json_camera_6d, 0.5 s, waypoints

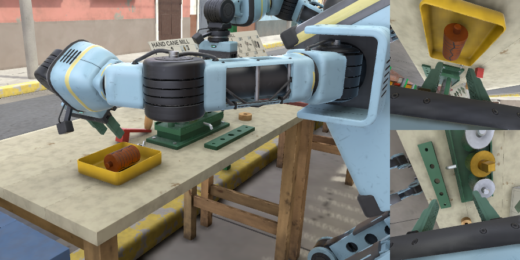R 67 -154 1229, -2 95 31, -82 -19 54, 66. L -204 2 955, 34 57 75, -85 -16 51, 46. Base. Camera 1201, 1 -95 -30
{"right": {"position": [0.067, -0.154, 1.229], "rotation": [-0.574, 0.242, -0.782, -0.819, -0.192, 0.541], "gripper": 0.066}, "left": {"position": [-0.204, 0.002, 0.955], "rotation": [-0.411, 0.807, -0.425, -0.845, -0.163, 0.509], "gripper": 0.046}, "base": [0.000, 0.000, 0.000]}

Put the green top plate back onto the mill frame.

{"right": {"position": [0.112, -0.032, 1.223], "rotation": [-0.574, 0.233, -0.785, -0.819, -0.179, 0.546], "gripper": 0.066}, "left": {"position": [-0.164, 0.004, 1.096], "rotation": [-0.471, 0.383, -0.795, -0.880, -0.149, 0.450], "gripper": 0.046}, "base": [0.000, 0.000, 0.000]}
